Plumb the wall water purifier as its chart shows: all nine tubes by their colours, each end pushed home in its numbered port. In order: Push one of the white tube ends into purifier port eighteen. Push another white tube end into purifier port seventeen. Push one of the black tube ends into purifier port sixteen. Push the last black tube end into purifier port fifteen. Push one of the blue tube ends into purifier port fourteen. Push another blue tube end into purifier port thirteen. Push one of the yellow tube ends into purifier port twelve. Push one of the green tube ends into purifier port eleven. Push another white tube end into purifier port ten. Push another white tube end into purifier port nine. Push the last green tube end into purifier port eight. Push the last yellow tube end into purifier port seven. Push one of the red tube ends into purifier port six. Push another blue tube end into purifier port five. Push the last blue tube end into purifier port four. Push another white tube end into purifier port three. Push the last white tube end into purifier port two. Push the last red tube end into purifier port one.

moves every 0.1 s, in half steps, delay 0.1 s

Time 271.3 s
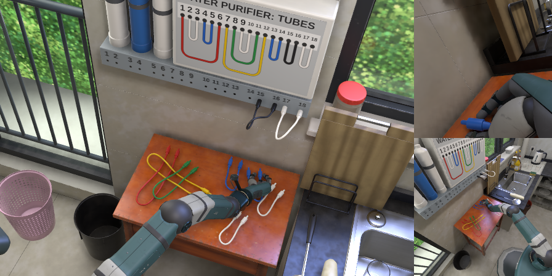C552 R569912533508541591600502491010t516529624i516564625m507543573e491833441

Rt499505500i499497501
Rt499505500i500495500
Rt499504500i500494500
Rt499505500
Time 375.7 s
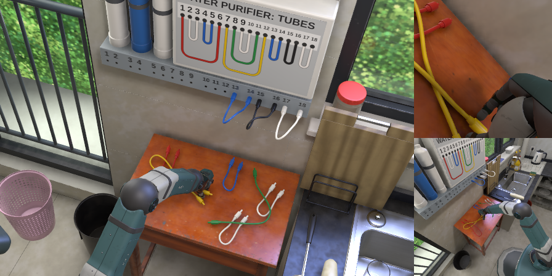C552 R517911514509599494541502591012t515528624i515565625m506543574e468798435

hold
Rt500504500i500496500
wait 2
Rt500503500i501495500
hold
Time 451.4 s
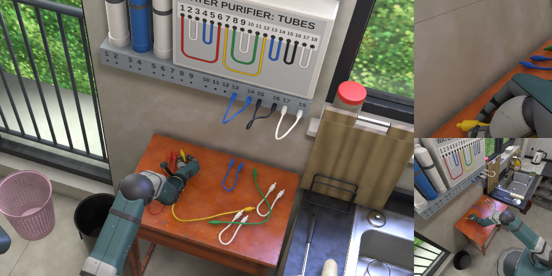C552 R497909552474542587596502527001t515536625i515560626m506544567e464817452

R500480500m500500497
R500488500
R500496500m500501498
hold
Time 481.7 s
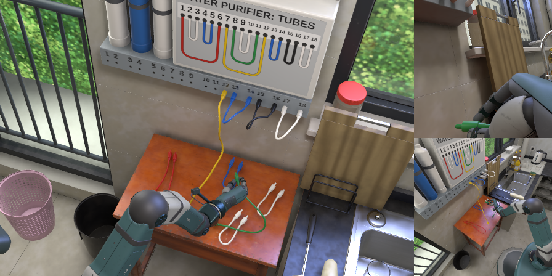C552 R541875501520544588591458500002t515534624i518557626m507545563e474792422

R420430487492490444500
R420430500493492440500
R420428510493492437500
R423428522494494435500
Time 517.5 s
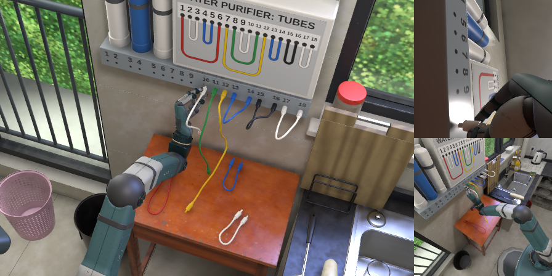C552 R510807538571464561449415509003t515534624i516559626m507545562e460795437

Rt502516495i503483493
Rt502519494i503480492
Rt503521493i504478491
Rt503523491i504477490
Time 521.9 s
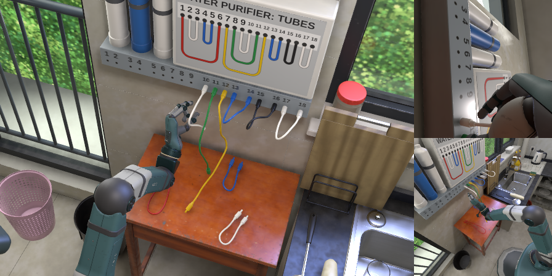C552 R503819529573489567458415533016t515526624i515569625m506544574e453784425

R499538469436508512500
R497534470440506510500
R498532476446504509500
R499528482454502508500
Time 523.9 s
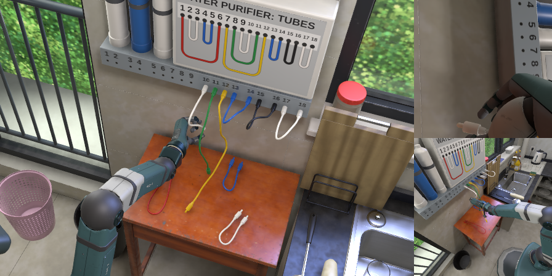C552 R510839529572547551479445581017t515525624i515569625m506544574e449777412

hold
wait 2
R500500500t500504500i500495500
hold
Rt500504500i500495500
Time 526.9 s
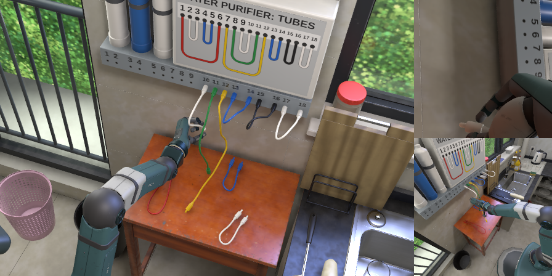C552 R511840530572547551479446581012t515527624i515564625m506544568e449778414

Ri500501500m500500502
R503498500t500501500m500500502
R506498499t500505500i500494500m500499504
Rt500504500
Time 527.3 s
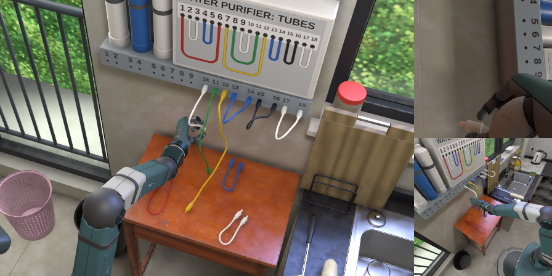C552 R512839530572547550479446581011t515528624i515565626m506544572e450778413

R503500500500500500500t500504500i501494500
R500498500t500503500i501494500
Rt500503500i501494500
Rt500501500i500496499
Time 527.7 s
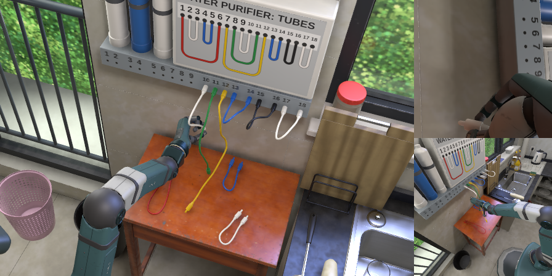C552 R512839530572547550479446581005t515532624i516559626m506544574e450778413

Rt500509497i501491496m500500498
Rt501516495i502485494m500500497
Rt502518493i503484493m500500497
Rt502518494i503483493m500500497
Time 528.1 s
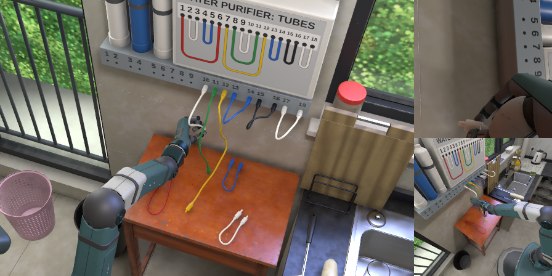C552 R512839530572547550479446581003t515533624i516557625m506544572e450778413

Rm500500497
Rm500500497
Rm500500497
hold
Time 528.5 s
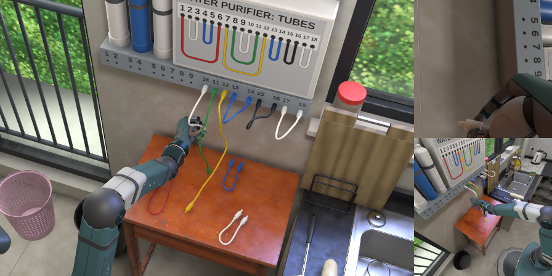C552 R512839530572547550479446581003t515533624i516557625m506544569e450778413

Rm500500497
Rt503521493i504480492m500500497
R496496499504500498500t503524491i504477490m500500497
R492492497508498493500i503476489m500500497
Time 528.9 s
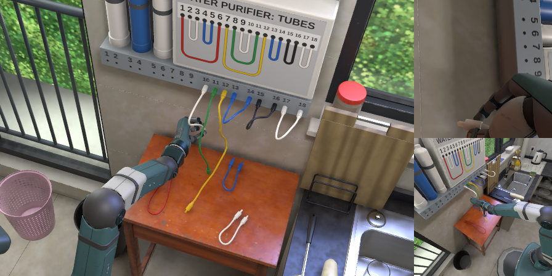C552 R512839530572547550479445581002t515534624i520557626m507544565e450778413

R488486496512498491500t504524490i500475488m500501498
R485482496516498489500t506524490
R479478494521498486500
R475472493526496482500
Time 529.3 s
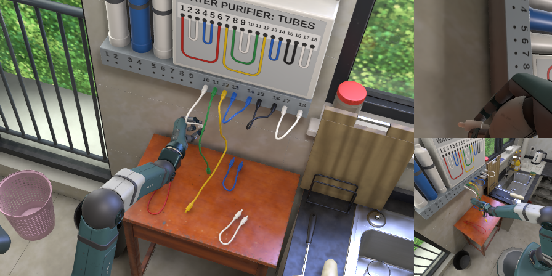C552 R509836529574537555474440575002t515534624i516557625m507545563e449778413

R472468494529496479500
R472466494530498480500
R474468498531498479500
R477468500533498480500
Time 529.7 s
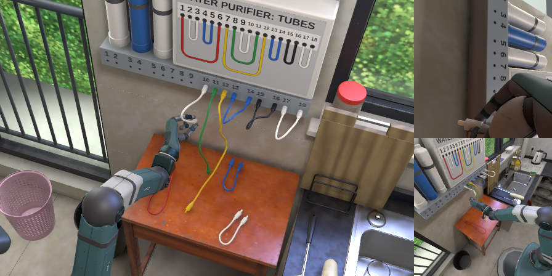C552 R503827528577512563462429560002t516534624i516557625m507545563e449779416

R479470504533498480500
R481468508533498480500
R483468512533500480500
R487470518532500481500
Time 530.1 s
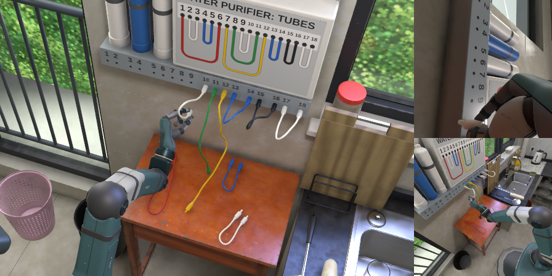C552 R499821529576490564452424545002t517534624i516557625m507545563e450782422

R490472520533500483500
R490472520533502483500
R491474518530502483500
R491476518528502486500
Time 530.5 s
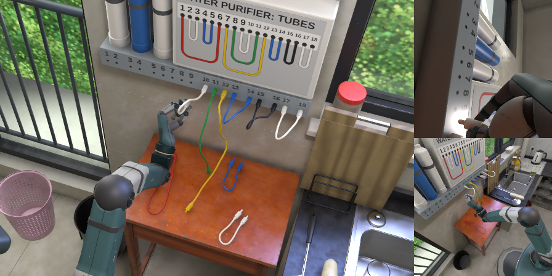C552 R497814533574466558443423528002t517534624i516557625m507545563e453788431

R494476521524500488500t501524490
R497478523519502492500
R503480522
R503484520504500498500
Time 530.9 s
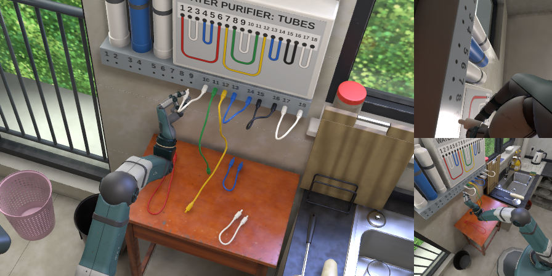C552 R497809537571452551437424517002t517534624i516557625m507545563e455795438

R502490511
hold
hold
hold
hold
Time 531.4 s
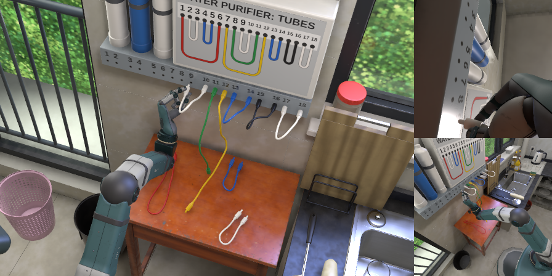C552 R497807539571452551437424516002t517534624i516557625m507545563e455796440

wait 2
R502500501496500502500
R504500505495500504500
R502498507492502501500
R503500510490508497500
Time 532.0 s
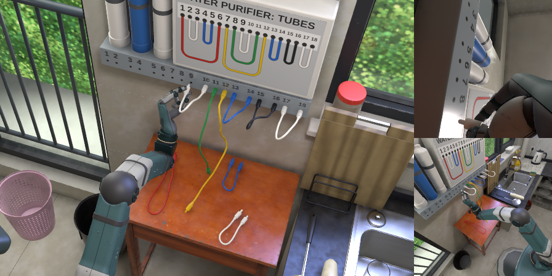C552 R498807539572454552438424518002t517534624i516557625m507545563e455795439

R502500507490508497500t500524490
R504500505492506497500
hold
hold
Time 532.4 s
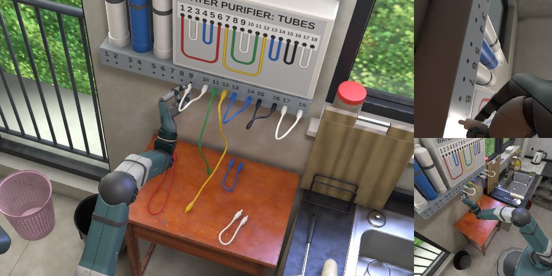C552 R498807541573456551437426526002t516534624i516557625m507545563e454794438

hold
R500498500
hold
hold
hold
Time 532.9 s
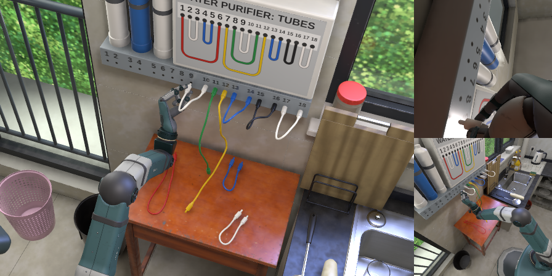C552 R498807541573456551437426526002t516534624i516557625m507545563e454794438

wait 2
R502502501502498501500
R502502504503494502500
R502502507503496502500
R503500510
R503500512
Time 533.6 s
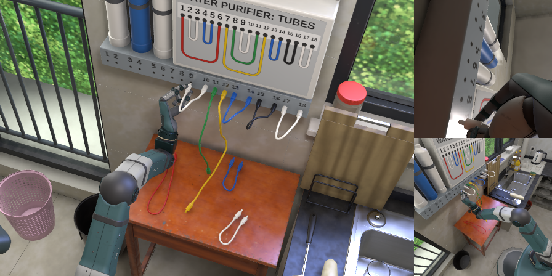C552 R498807542573456552438425523002t516534624i516557625m507545563e455795439

R504502511
R502502507
hold
R502502504
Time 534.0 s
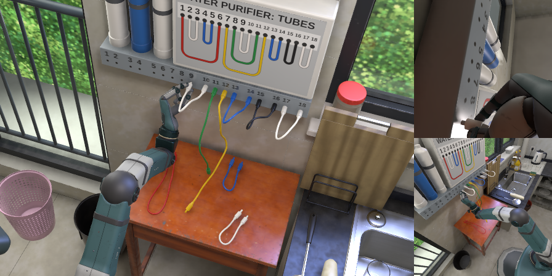C552 R499807543573455552438425523002t516534624i516557625m507545563e455797440

hold
Rt502528488i506470485
R504502508500496503500t502532485i507467481
R506502512501494506500i507466481
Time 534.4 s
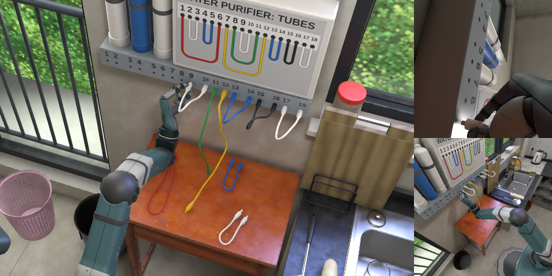C552 R499807543573455552438425523002t515534624i516557626m507545563e455797440

R509504514t503532485
R509506514499498502500
R508508516
R510510517
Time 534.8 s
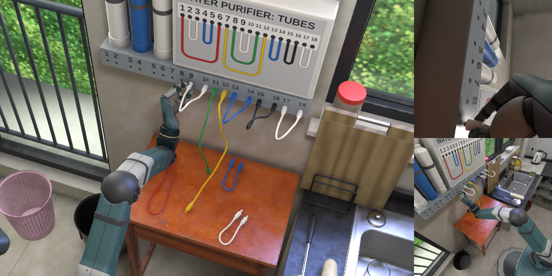C552 R499807545572456554439424520002t513535623i516557625m507545563e456798441

R512510517
R512510517t507532485
hold
hold
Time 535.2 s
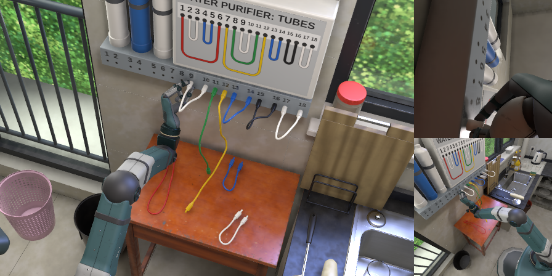C552 R500807546572456554438424519002t513535623i516557625m507545563e456799442

R507508500498498503500
R505508494498494506500t505525490i505473487
R505508494t501509498i501490497
Rt499499500i500501500
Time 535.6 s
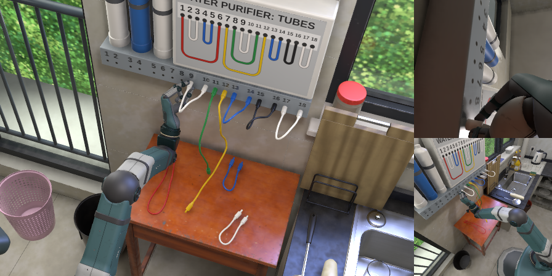C552 R500808546571457555439423518002t514535624i516558626m507545563e456798441

Rt498496500i499502500
R504504498t499494499i500503499
R504502498500500500500t500493500i500505498m500498503
Rt501495500i500505498m500499503
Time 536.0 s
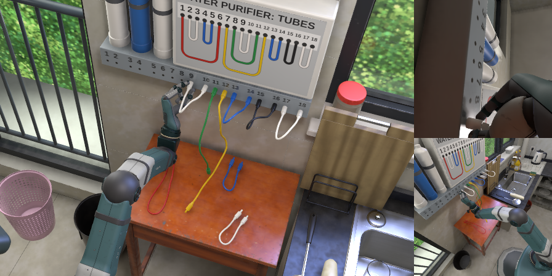C552 R500809545572458556440422518007t513532624i515563626m507545563e456798441

Rt502498501m500499508
R497500498t502499501i500502500m500500505
R489506492500496503500i500500501m500500502
R479514481500494503500t501498500i500500501m500500505
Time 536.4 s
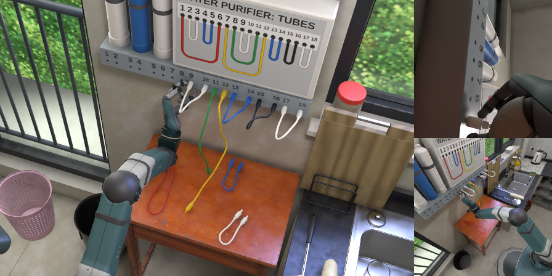C552 R500809545572458556440422518014t514527624i515568624m507543569e456798441

R469526469496496502500
R465540461487500500500m500499503
R478556453469504504500m499501501
R496572452452508511500
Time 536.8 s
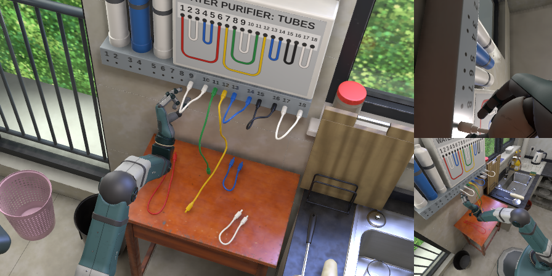C552 R494814539571461559441422520015t515525624i515569625m507543574e454795438

R511580448441510515500
R517584450435510516500
R519588449432510516500
R519588449432508516500
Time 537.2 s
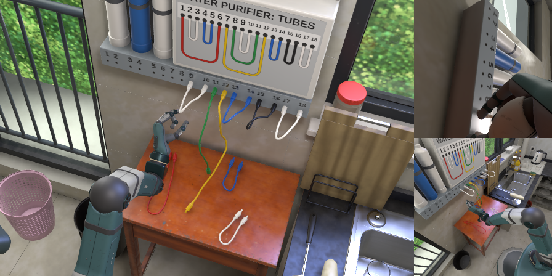C552 R495831530577492564450430552016t515525624i515569625m506544574e450784426

R520588450433508519500
R521588453433508519500t500499500i500501500
R519582455435506519500
R516574459441504518500
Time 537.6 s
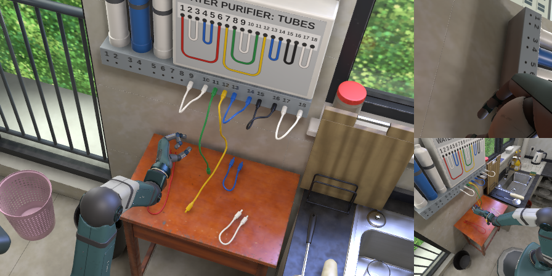C552 R499851519579530554461457581016t515525624i515569626m506544574e447778414

R513562467451504515500
R512552474460502513500
R509536482472502511500
R505524486481502508500
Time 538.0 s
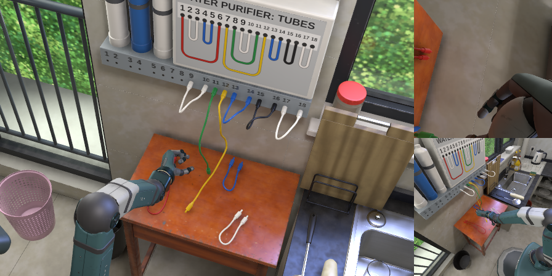C552 R501865512576554537467484593017t515524624i515570626m506544574e447776410

R503512492
R501504498496500502500
hold
hold
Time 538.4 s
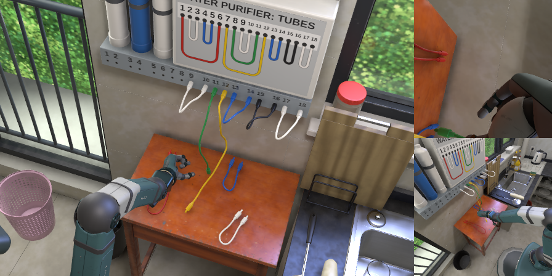C552 R502869510573560531468491594017t515524624i515570626m506544574e447776409

R508510506500500497500
R518520513498500496500
R527532523497502498500
R535540529497504500500
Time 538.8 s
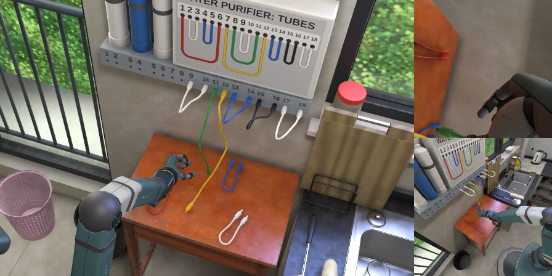C552 R503871511574560531468492594017t515524624i515570626m506544574e448777412

R540548533499506502500
R540548533500506503500
R538542526
R533532520500504500500
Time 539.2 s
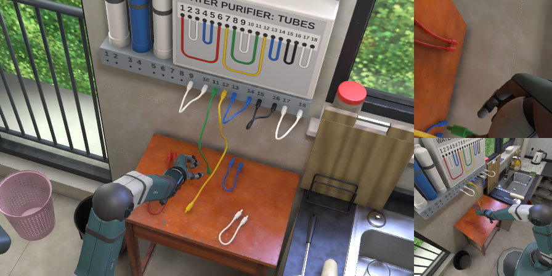C552 R511880517574561527471493595017t515524624i515570626m506544574e455783422

R526524512500504500500
R518518509
R510510503
hold
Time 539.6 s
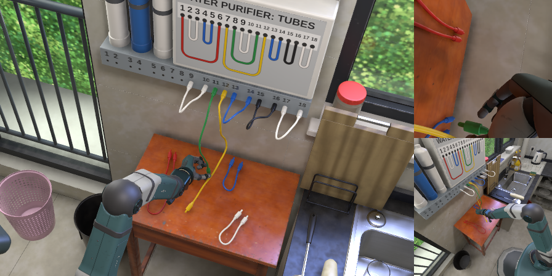C552 R517886520575561526473493596017t515524624i515570626m506544574e459788427

hold
hold
R502500501t500503500i500496500
Ri500496499
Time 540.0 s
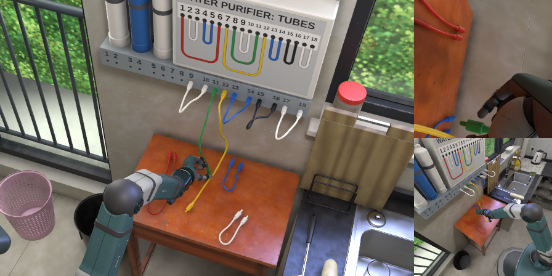C552 R517886520575561525473493596017t515524624i515569626m506544574e459788427

R502498501t500504500i500495500
Rt500504500i500495500
hold
Rt500503500i500495500
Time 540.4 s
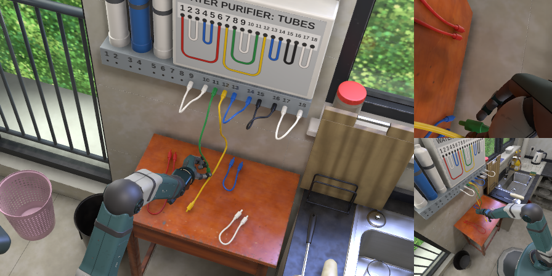C552 R518886520575561525473493596010t515529624i516564626m506544574e459788427

Rt500503500i500495500
Rt499503500i500495500
Rt500504500i501494500
Rt500503499i501495498
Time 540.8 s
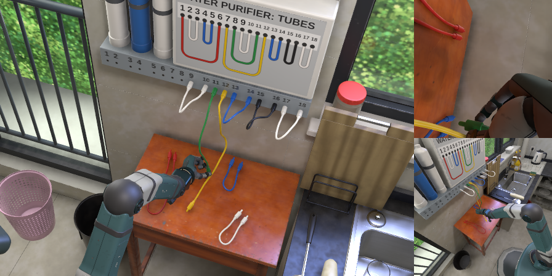C552 R518886520575561525473493596005t515531624i516559626m506544574e459788427

Rt501512497i502487496m500500498
Rt502519494i503481493m501500497
Rt502520493i503481492
Rm500500497
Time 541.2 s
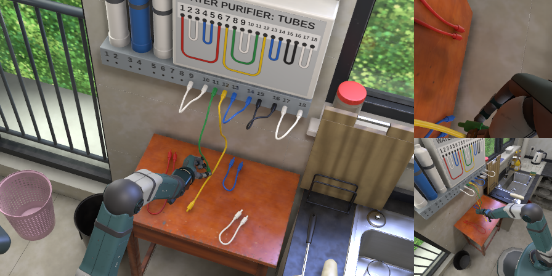C552 R518886520575561525473493596003t515533624i516557626m507544571e459788427

Rm500500497
Rm500500497
Rm500500497
hold
